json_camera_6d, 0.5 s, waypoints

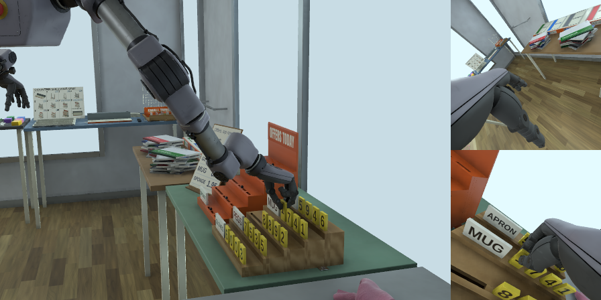R 165 153 1436, 21 95 23, 95 -25 20, 2, tips 15 38 125, 21 54 126, 5 55 125, -11 40 65, -27 38 58. L -834 -173 2021, 2 98 19, -24 19 -95, 96, tips 15 12 123, 26 -105 124, 5 -106 125, -16 -106 122, -40 -102 103. Base. Camera 547, -2 -98 -19
{"right": {"position": [0.165, 0.153, 1.436], "rotation": [-0.252, -0.179, 0.951, 0.946, -0.255, 0.203], "gripper": 0.002, "thumb": [0.015, 0.038, 0.125], "index": [0.021, 0.054, 0.126], "middle": [0.005, 0.055, 0.125], "ring": [-0.011, 0.040, 0.065], "little": [-0.027, 0.038, 0.058]}, "left": {"position": [-0.834, -0.173, 2.021], "rotation": [0.971, 0.030, -0.237, -0.238, 0.189, -0.953], "gripper": 0.096, "thumb": [0.015, 0.012, 0.123], "index": [0.026, -0.105, 0.124], "middle": [0.005, -0.106, 0.125], "ring": [-0.016, -0.106, 0.122], "little": [-0.040, -0.102, 0.103]}, "base": [0.000, 0.000, 0.000]}

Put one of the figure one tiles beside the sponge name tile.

{"right": {"position": [0.150, 0.092, 1.440], "rotation": [-0.253, -0.191, 0.948, 0.941, -0.276, 0.196], "gripper": 0.000, "thumb": [0.022, 0.080, 0.100], "index": [0.019, 0.029, 0.113], "middle": [0.005, 0.036, 0.113], "ring": [-0.011, 0.040, 0.059], "little": [-0.027, 0.038, 0.055]}, "left": {"position": [-0.833, -0.173, 2.021], "rotation": [0.971, 0.030, -0.237, -0.238, 0.189, -0.953], "gripper": 0.096, "thumb": [0.015, 0.012, 0.123], "index": [0.026, -0.105, 0.124], "middle": [0.005, -0.106, 0.125], "ring": [-0.016, -0.106, 0.122], "little": [-0.040, -0.102, 0.103]}, "base": [0.000, 0.000, 0.000]}
